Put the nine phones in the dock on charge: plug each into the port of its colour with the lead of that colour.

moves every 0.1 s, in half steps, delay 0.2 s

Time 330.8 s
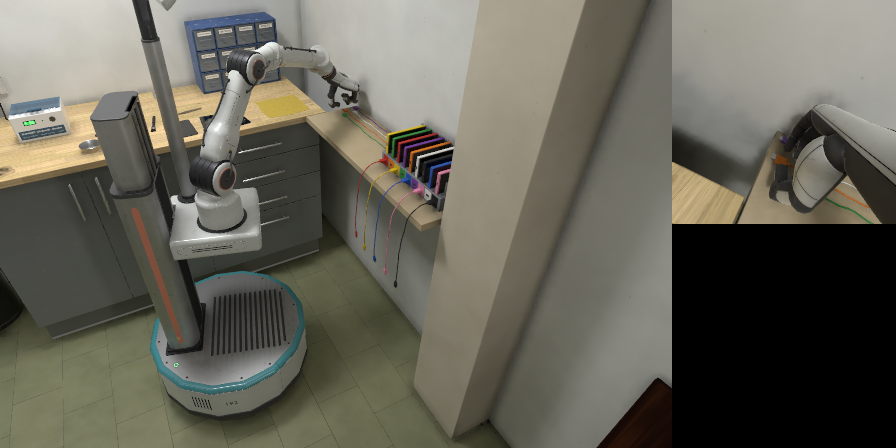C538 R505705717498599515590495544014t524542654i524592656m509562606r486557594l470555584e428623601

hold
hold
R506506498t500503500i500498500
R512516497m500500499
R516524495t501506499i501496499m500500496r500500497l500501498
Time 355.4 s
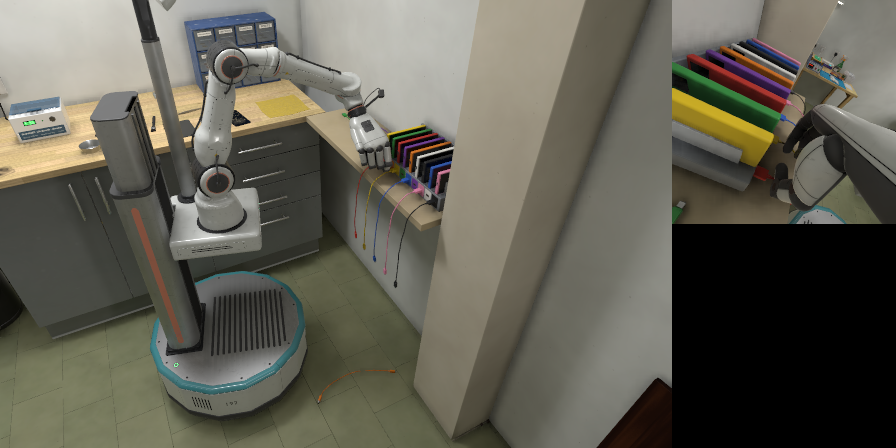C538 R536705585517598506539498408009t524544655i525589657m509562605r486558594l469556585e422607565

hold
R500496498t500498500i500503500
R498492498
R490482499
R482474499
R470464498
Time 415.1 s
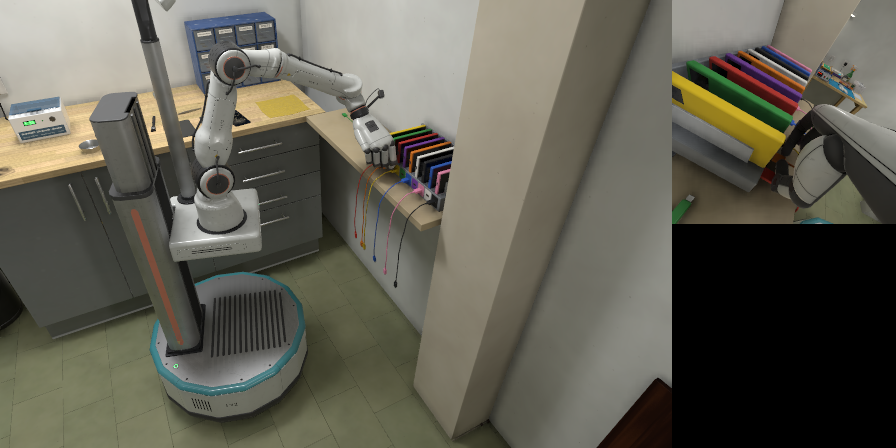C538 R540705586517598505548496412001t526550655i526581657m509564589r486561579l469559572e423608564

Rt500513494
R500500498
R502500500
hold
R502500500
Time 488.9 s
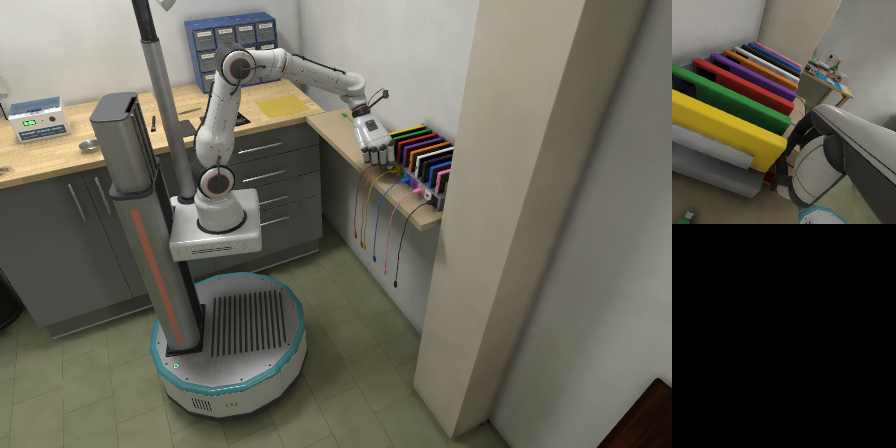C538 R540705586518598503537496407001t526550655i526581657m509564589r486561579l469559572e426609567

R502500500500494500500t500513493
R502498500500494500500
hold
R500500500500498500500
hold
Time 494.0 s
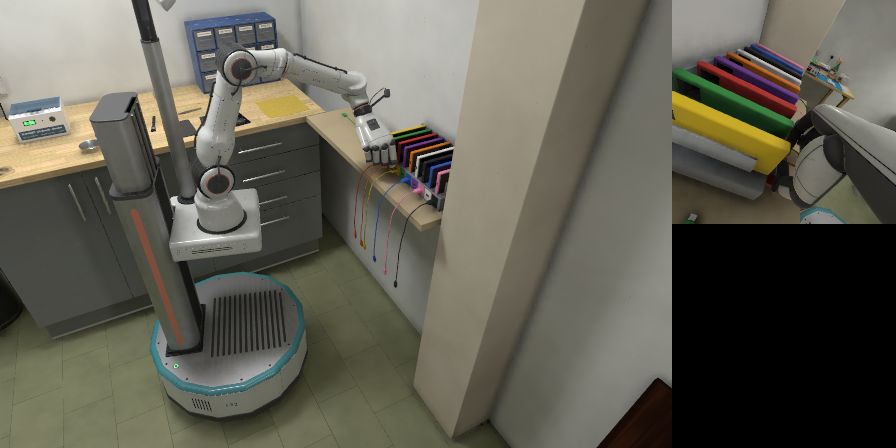C538 R541705586518598503537496407001t524550655i527580657m509564589r486561579l469559572e427609567

hold
hold
R498500500
hold
hold
R500500500500498500500
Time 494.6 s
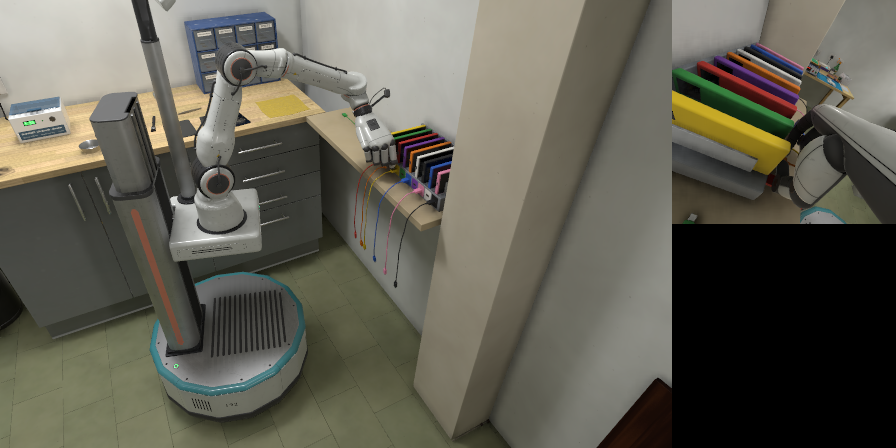C538 R541705586518598503537496407001t524550655i527580657m509564589r486561579l469559572e427609567

R498500500500496500500
R498500500t503513493i501488493
hold
hold
hold
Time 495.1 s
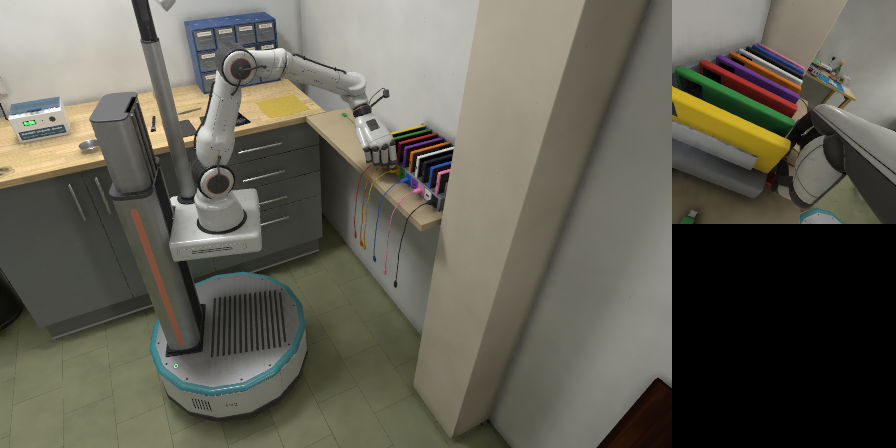C538 R541705586518598503539496408001t525550655i527580657m509564589r486561579l469559572e427609567

hold
hold
hold
hold
R496498498
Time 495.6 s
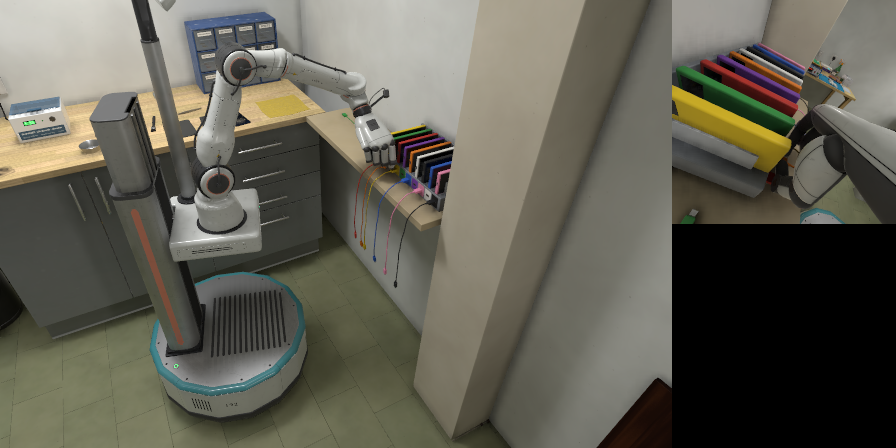C538 R541705586518598503539496408001t525550655i526580657m509564589r486561579l469559572e427609567

R496498496500498502500
R496498496498496504500
R498498498497494506500
R500498498497494506500
R502498498498496504500
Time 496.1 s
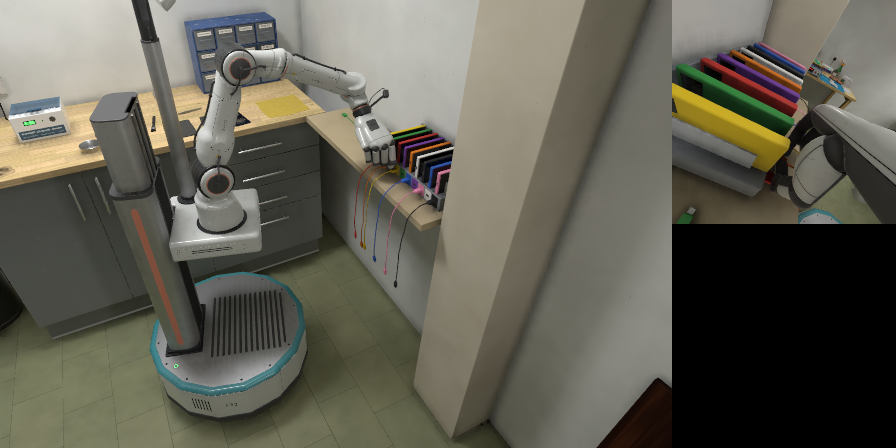C538 R540705586516599503540496409001t526550655i526580657m509564589r486561579l469559572e427609567

R502498500
R502498502500498500500
hold
R502498500
hold
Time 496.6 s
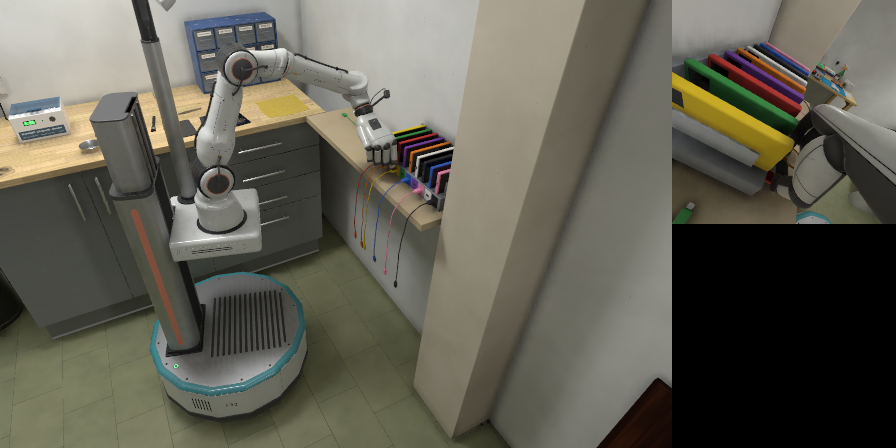C538 R541705586513599501543495410001t526550655i526580657m509564589r486561579l469559572e428609567

hold
hold
hold
Rt501518491i503485491
R498500498t501519490i503484491
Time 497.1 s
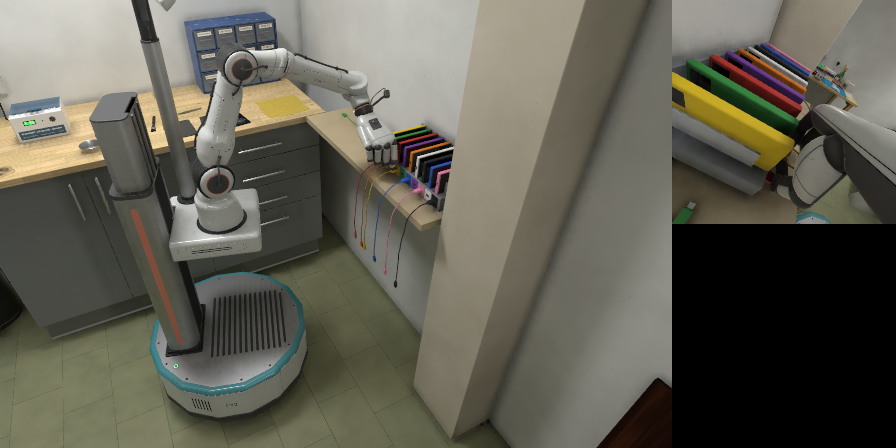C538 R541705586513599501544495410001t526550655i526580657m509564589r486561579l469559572e428610567

R496500498t501520490i503483490
R494500497502500502500
R496500498504500502500
R500500500504500502500
hold
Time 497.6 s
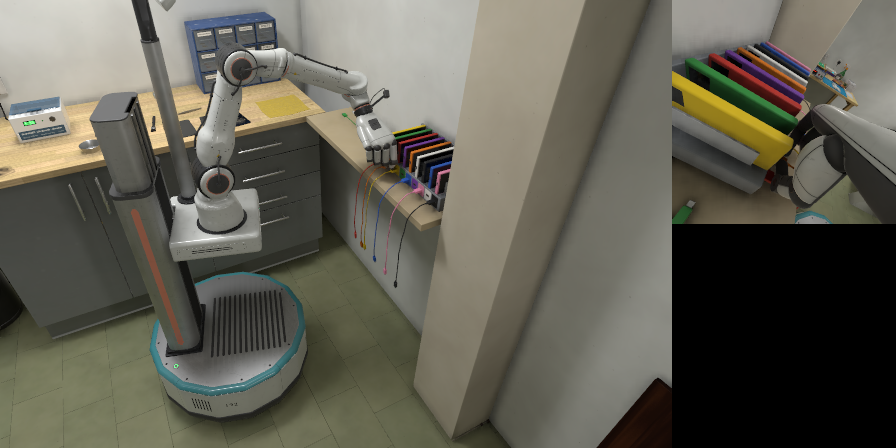C538 R540705586512599502544497410001t526550656i526580657m509564589r486561579l469559572e427609567

R502500500
R502500500
hold
hold
hold
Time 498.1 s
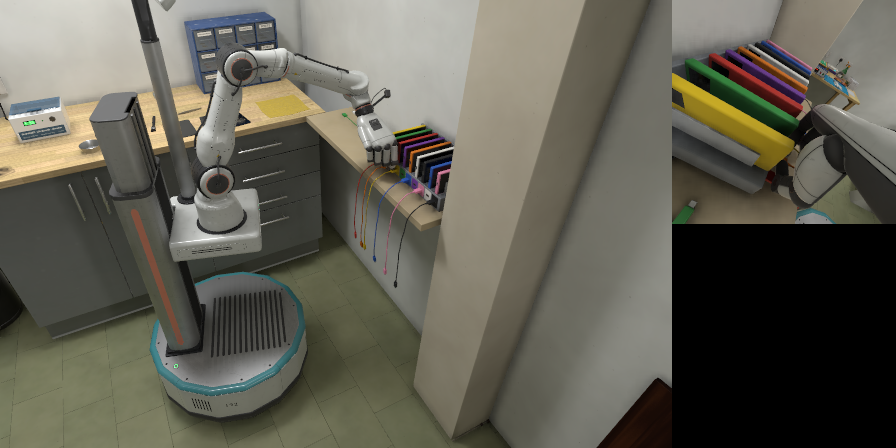C538 R541705587512599504544498410001t525550656i526581657m509564589r486561579l469559572e428609567

hold
R498500498
R496498496t501518490i503483491
R492498495502500500500
R487498491506500498500
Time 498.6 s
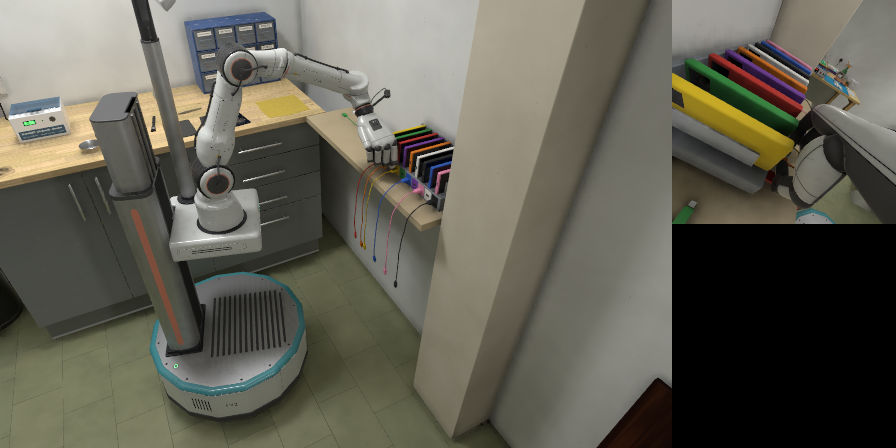C538 R541705587512599504544498410001t525550656i526581657m509564589r486561579l469559572e428609567

R485496489510498495500t501517491i503484491
R485496491510498495500
R487496493510498495500
R489498493508500497500
R494498495504500498500
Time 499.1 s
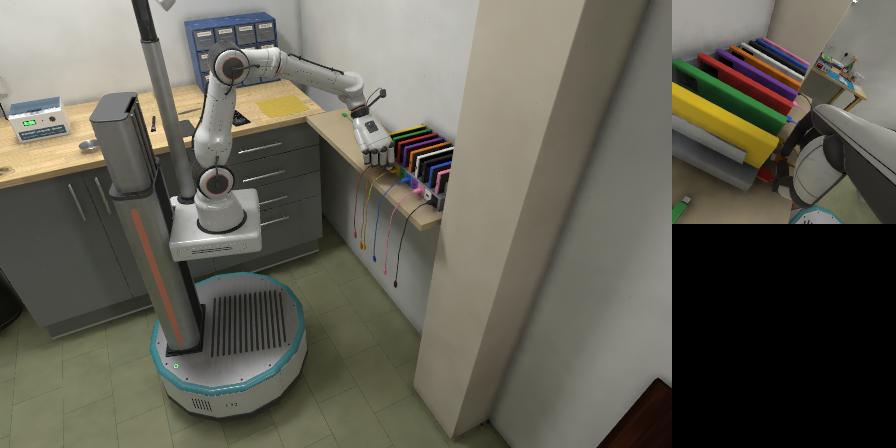C538 R538705585515598510545503411001t524550655i526581658m509564589r486561579l469559572e423607564

hold
hold
hold
hold
hold
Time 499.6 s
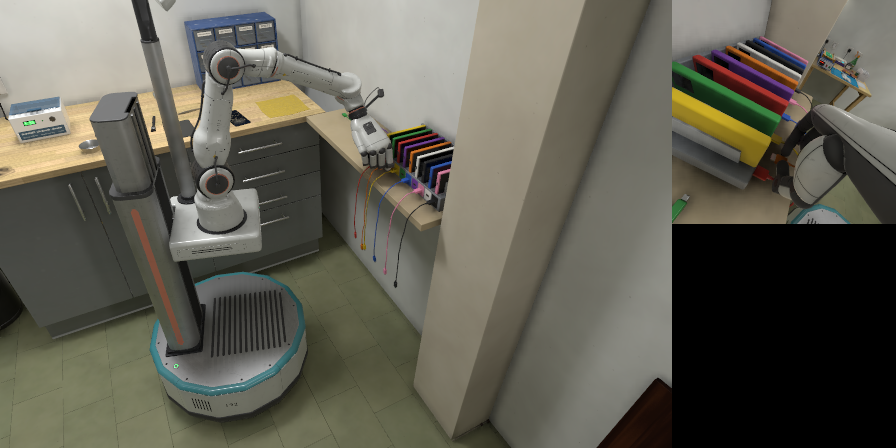C538 R537705585516598513545505411001t524550655i526581658m509564589r486561579l469559572e420606562

hold
Rt503517491i503485491
hold
hold
hold
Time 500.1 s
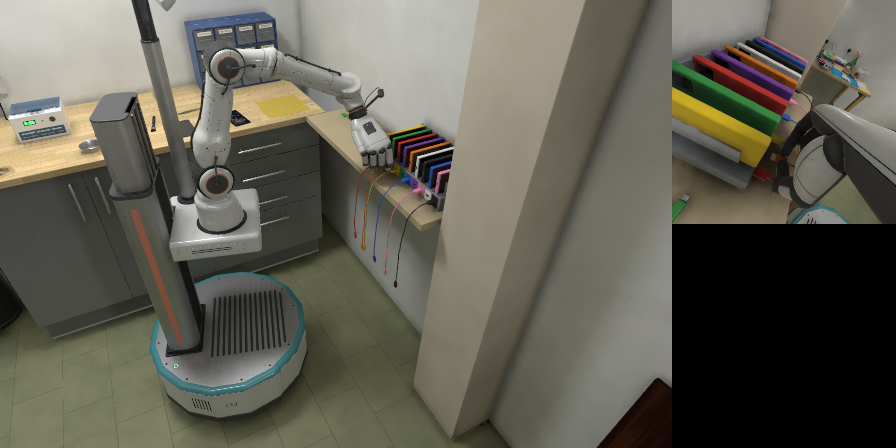C538 R537705585516598513545504411001t524550655i526581658m509564589r486561579l469559572e420606562

hold
R502498498
R504498500500502500500
R506498502500504498500
R506498502498504498500
R506498502498504498500
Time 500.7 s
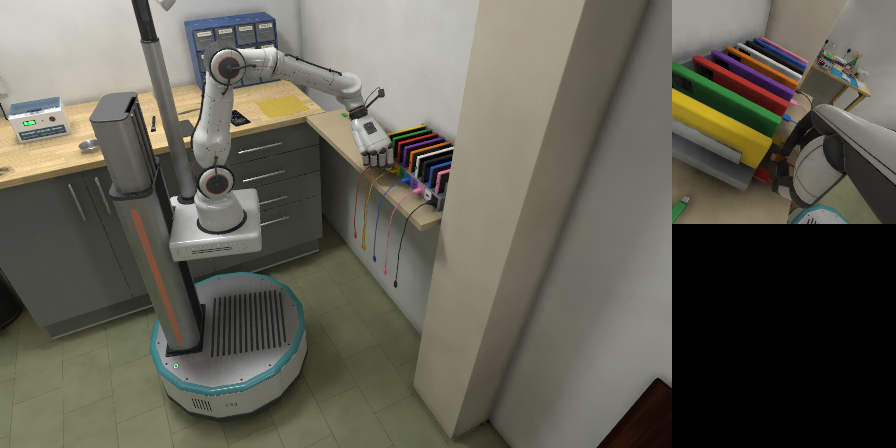C538 R538705585516598513545505411001t524550655i526581658m509564589r486561579l469559572e421607562

R508500501
R506500502500502498500
R504498502500502496500
hold
hold
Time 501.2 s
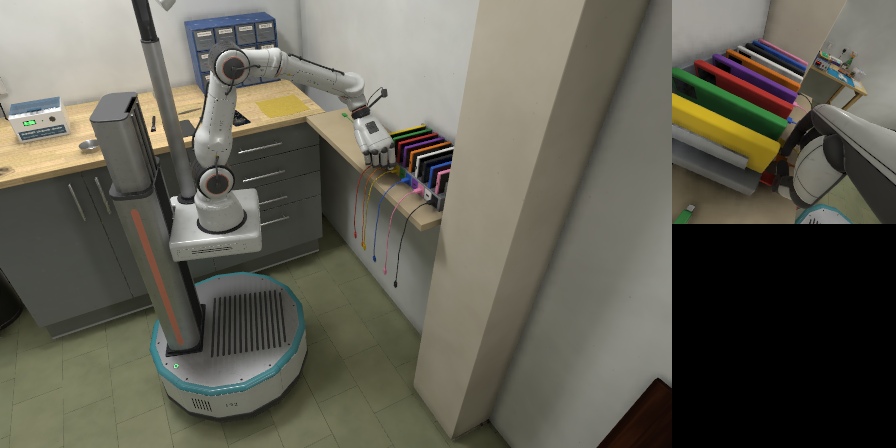C538 R540705585518598511542503409001t524550655i526581658m509564589r486561579l469559572e423607564

hold
hold
hold
hold
hold
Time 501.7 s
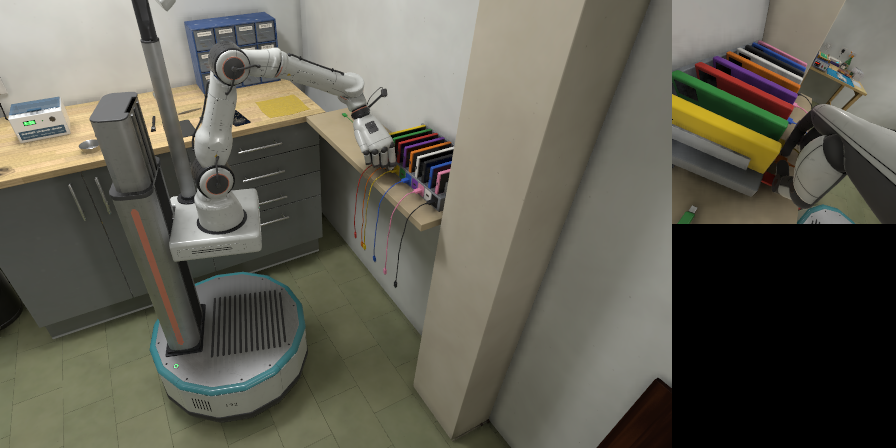C538 R540705586519598511541502409001t524550655i526581658m509564589r486561579l469559572e423607564

hold
R500498500
hold
R500498502
hold
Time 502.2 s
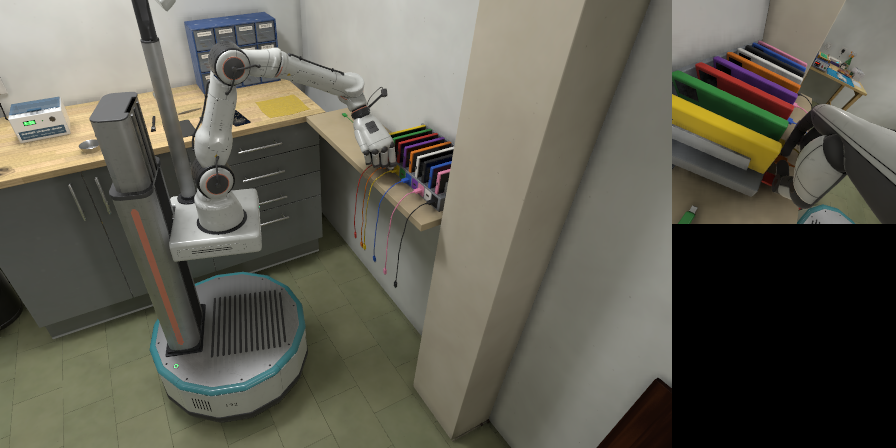C538 R540705586519598511541502409001t524550655i526581658m509564589r486561579l469559572e423608564

R502498502
hold
R502498500
R502498500500500500500
R502498500
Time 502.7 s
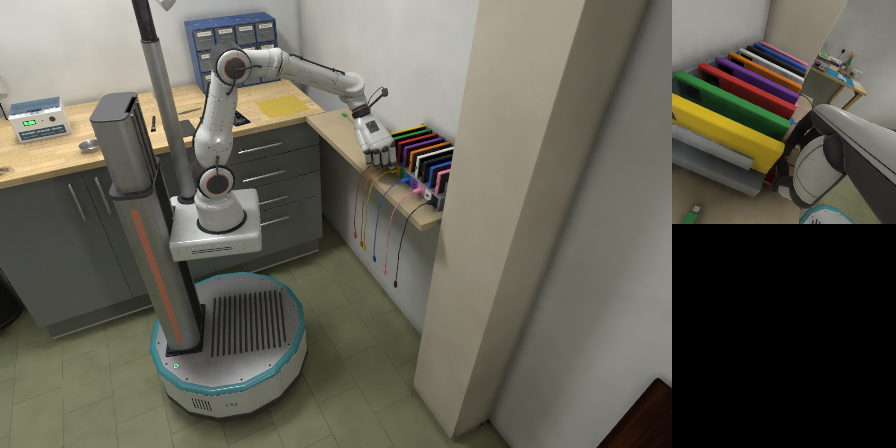C538 R541705586519598511541502409001t524550655i526581658m509564589r486561579l469559572e424608564

hold
hold
hold
Rt503520489i504481488
R502498500t503521489i504480488
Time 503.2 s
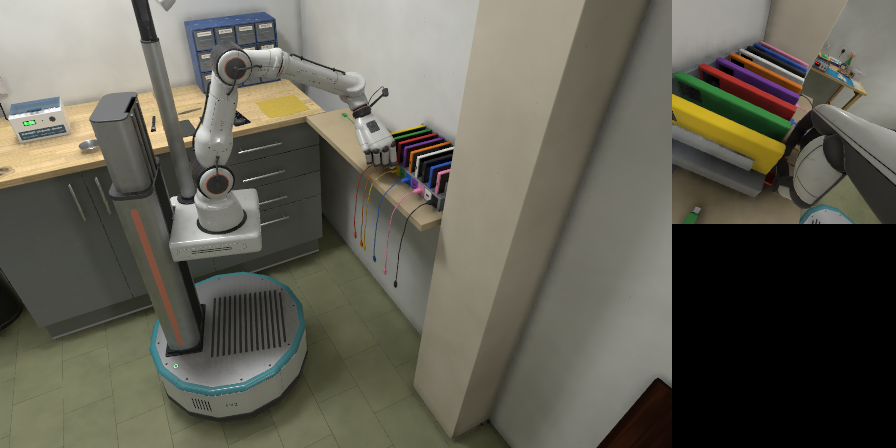C538 R541705587519598511541502409001t524550655i526581658m509564589r486561579l469559572e424608564

Rt503522489i504479488
R502498498
R502498500
hold
R500498502
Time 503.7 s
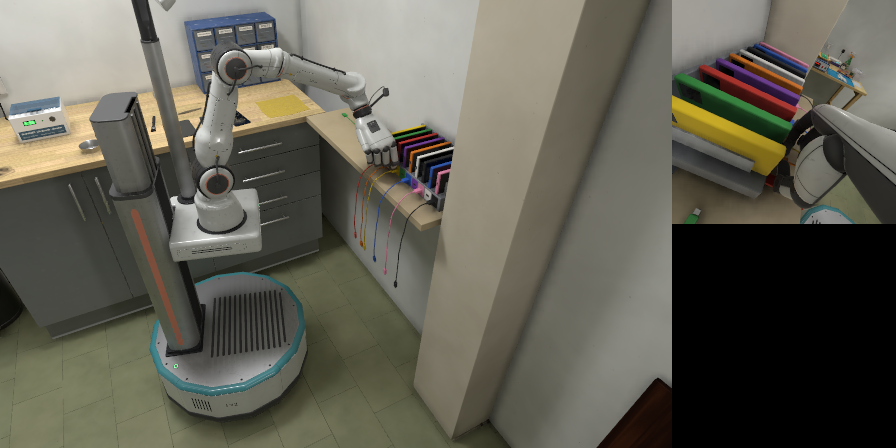C538 R542704586519598511541502409000t522551655i528581658m509564589r486561579l469559572e425608564

R500498504
hold
R500498504t506521488i503479486
hold
hold
